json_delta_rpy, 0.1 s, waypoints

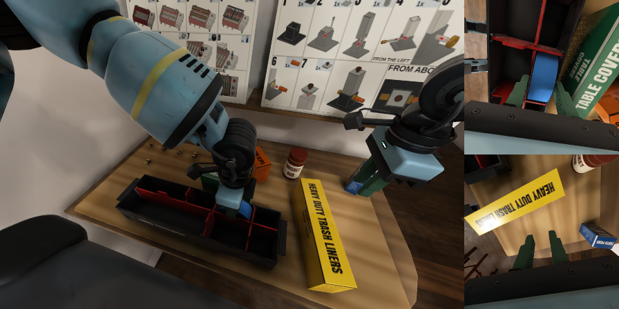R 470 -188 197, 0 1 -100, 100 -2 0, 26. L 390 79 100, 1 0 -100, 100 1 1, 44. Base. Camera 198 25 477, 68 22 -70, 30 -95 0

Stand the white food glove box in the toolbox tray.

{"right": {"position": {"x": -0.1, "y": 0.0, "z": -0.1}, "rotation": {"roll": 0.3, "pitch": 0.3, "yaw": 0.1}}, "left": {"position": {"x": 1.6, "y": 1.6, "z": 35.0}, "rotation": {"roll": -0.1, "pitch": -0.1, "yaw": -0.5}}, "base": {"forward": -0.6, "left": 0.1, "turn_left": 0.0}}
